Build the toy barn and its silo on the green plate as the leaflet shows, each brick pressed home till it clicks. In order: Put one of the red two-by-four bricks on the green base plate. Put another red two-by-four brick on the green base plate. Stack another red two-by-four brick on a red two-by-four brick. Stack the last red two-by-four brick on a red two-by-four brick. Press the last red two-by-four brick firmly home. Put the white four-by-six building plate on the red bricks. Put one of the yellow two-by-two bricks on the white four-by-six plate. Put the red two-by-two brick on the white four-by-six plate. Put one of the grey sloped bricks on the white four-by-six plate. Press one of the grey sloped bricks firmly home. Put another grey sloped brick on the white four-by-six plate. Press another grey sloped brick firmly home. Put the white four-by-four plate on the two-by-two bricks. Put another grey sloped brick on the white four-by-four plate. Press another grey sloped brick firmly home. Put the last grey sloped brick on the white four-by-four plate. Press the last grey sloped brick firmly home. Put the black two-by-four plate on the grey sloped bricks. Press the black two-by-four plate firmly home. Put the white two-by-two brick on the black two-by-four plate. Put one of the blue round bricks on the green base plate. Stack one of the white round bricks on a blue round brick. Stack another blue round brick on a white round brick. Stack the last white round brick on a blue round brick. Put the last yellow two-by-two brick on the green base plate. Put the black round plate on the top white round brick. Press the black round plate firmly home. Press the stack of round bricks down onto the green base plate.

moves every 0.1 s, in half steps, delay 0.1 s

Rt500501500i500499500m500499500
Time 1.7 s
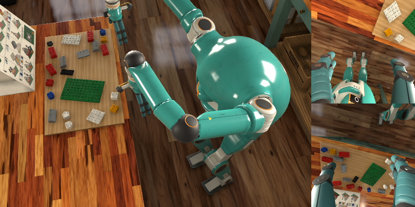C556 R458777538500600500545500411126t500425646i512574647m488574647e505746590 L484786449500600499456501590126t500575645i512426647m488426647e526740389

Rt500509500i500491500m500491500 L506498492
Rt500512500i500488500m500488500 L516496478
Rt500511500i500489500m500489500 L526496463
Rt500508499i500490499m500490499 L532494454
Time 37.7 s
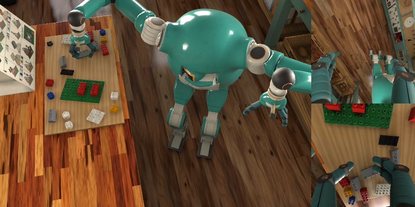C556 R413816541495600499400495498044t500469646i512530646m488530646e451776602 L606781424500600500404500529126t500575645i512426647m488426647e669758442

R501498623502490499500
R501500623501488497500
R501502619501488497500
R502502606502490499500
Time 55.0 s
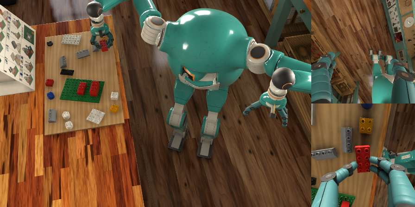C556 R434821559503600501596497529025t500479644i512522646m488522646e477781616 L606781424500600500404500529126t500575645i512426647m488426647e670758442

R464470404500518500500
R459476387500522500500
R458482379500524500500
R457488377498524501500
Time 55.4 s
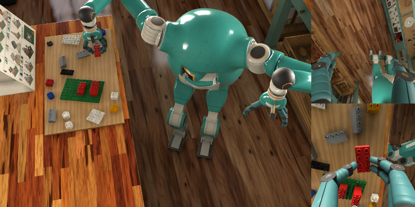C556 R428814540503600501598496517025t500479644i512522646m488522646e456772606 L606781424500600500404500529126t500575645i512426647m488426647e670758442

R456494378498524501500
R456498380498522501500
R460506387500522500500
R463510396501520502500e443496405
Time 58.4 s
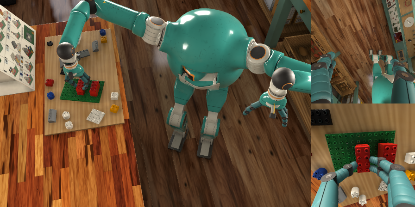C556 R412822495505600499599495488025t500479644i512522646m488522646e427764569 L606781424500600500404500529126t500575645i512426647m488426647e670758442

R500508500
R500504500t500525489
hold
R500504500
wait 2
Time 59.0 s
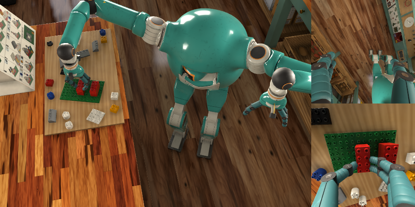C556 R412823495505600499599495488027t500478645i512522646m488522646e427764569 L606781424500600500404500529126t500575645i512426647m488426647e670758442

Rt500513495i500488496m500488496
Rt500501500i500499500m500499500
Rt500499500i500501500m500501500
Rt500498500i500503500m500503500
Rt500498500i500503500m500503500
hold
Ri500501500m500501500
Rt500498500
R500496500t500497500
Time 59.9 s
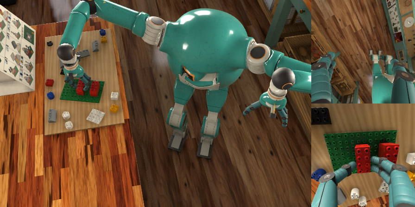C556 R412824495505600499599495488033t500476645i512526646m488526646e427764569 L606781424500600500404500529126t500575645i512426647m488426647e670758442

R500490500i500501500m500501500
R500484500t500504500i500496500m500496500
R500480500t500504500
R501484504i500496500m500496500
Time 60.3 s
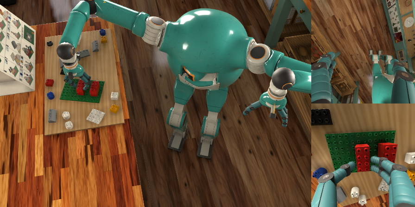C556 R412822495505600499599495488034t500474645i512525646m488525646e427764569 L606781424500600500404500529126t500575645i512426647m488426647e670758442

R502492508501500504500t500504500i500496500m500496500
R501498510502502506500t500501500i500499500m500499500
R502500512502502508500t500510497i500492498m500492498
R501502510t500502500i500498500m500498500
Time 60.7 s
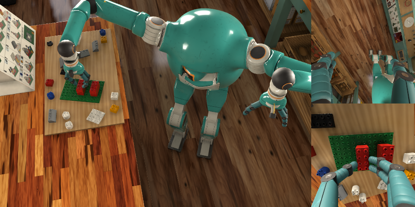C556 R412820497503600500599497488025t500479645i512521646m488521646e427764570 L606781424500600500404500529126t500575645i512426647m488426647e670758442

R502504506t500511496i500491497m500491497
R501510502t500496502i500502501m500502501
R500514500t500505499i500496499m500495499
R500518500t500494503i500504503m500504503
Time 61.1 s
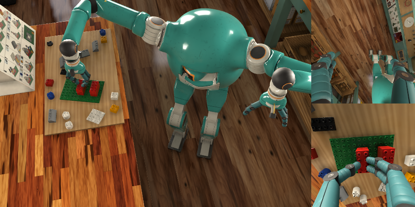C556 R413820498501600500599500488011t500486643i512515645m488515644e428764572 L606781424500600500404500529126t500575645i512426647m488426647e670758442

R498524501501500502500i500504502m500505503
R498526501t500494503i500505503
R498528501t500493503i500506503m500506503e498512501
Ri500507503
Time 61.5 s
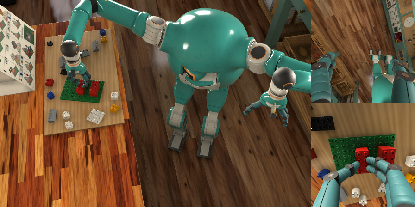C556 R413821498500600500599500488014t500484644i512515645m488515645e428765572 L606781424500600500404500529126t500575645i512426647m488426647e670758442

R496528501t500493502i500508503m500508503
Rt500493502i500510504m500509504
Rt500492502m500510504
Ri500512505m500511505
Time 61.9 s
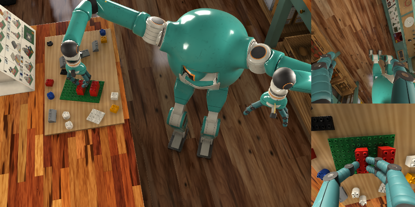C556 R413821498500600500599500488014t500483645i512514644m488514645e427766572 L607782424500600500404500529126t500575645i512426647m488426647e670758442

R496522501t500492503m500512505
R496510501i500513505m500513505
R498498501t500503499i500514505m500513505
R500482500t500505498i500513504m500513504
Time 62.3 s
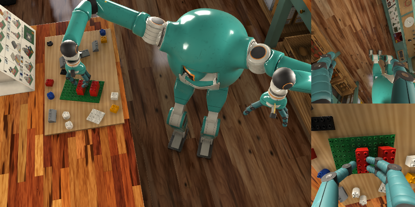C556 R413821498500600500599500488024t500475647i512516646m488516646e427766572 L606781424500600500404500529126t500575645i512426647m488426647e670758442

R500474500t500505498i500500499m500500499
R500484500i500493497m500493497
R500496500i500492498
Ri500495499m500495499
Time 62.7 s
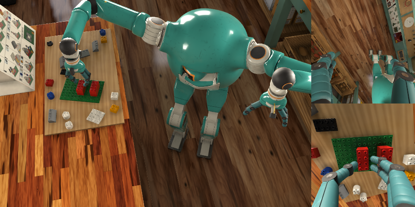C556 R413818498500600500599500488029t500479646i512525649m488525649e427766572 L606781424500600500404500529126t500575645i512426647m488426647e670758442

hold
Rt500498501i500501500m500501500
Rt500485505i500515504m500515504
Rt500465505i500534504m500530504
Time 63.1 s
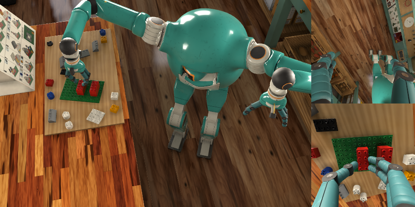C556 R413818498500600500599500488024t500479646i512520647m488520647e427766572 L606781424500600500404500529126t500575645i512426647m488426647e670758442

Rt500455501i500547500m500546501
Rt500462496i500537496m500537497
Ri500525495m500527495
Rt500487496
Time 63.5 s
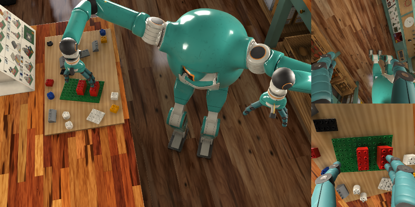C556 R413818498500600500599500488116t500432648i512566649m488565650e427766572 L606781424500600500404500529126t500575645i512426647m488426647e670758442

hold
hold
R498500507500504500500t500509500i500492500m500492500
R493500519500510500500t500513500i500488500m500488500
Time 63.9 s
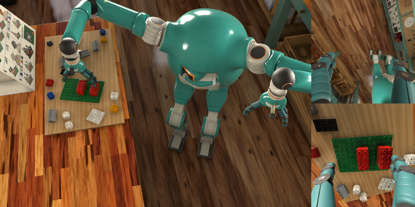C556 R413818498500600500599500487126t500424645i512574647m488574647e427766572 L606781424500600500404500529126t500575645i512426647m488426647e670758442

R489498537500520500500
R486498555500528500500t500509499i500491499m500491499
R481498573500538500500t500507499i500490499m500490499
R474498586500544500500t500507500i500489500m500490500
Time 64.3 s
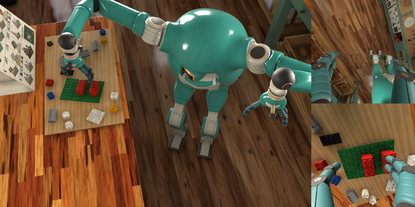C556 R410817507500600500596500471103t500439646i512559647m488559647e430768577 L606781424500600500404500529126t500575645i512426647m488426647e670758442

R474496592500548500500t500506500i500489500m500489500e542508562
R474496592500548500500t500507500i500488497m500488497e546502559
R473498594502550499500t500507500i500488494m500489494
R472500592502550499500t500508500i500487487m500487487
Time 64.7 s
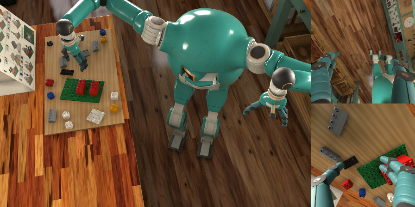C556 R404817527500600500580500439080t500447645i512545645m488544645e439770591 L606781424500600500404500529126t500575645i512426647m488426647e670758442

R472500592500548500500t500508498i500495493m500495493
R472500592500548500500t500509494i500496493m500496493
R473500594500548500500t500509491m500498496
R474502592503548501500t500505494i500498497m500498497
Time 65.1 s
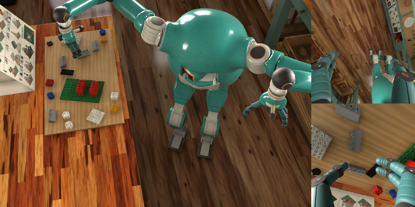C556 R398817547500600499552499415060t500458642i512535635m488535635e448772600 L606781424500600500404500529126t500575645i512426647m488426647e670758442

R474504592503550501500t500504494
R474506592502548499500t500503495
R476508589500546500500t500503499i500498500m500498500
R477510581500542500500t500505501i500495499m500495499
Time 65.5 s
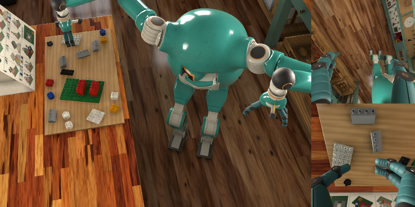C556 R392818567500600500519500402052t500464634i512533633m488534633e455772605 L606781424500600500404500529126t500575645i512426647m488426647e670758442

R479512567501536502500t500501499i500501500m500501500
R483514553503528501500t500500497i500502500m500502500
R490518537502520499500
R494520521500512500500m500501500
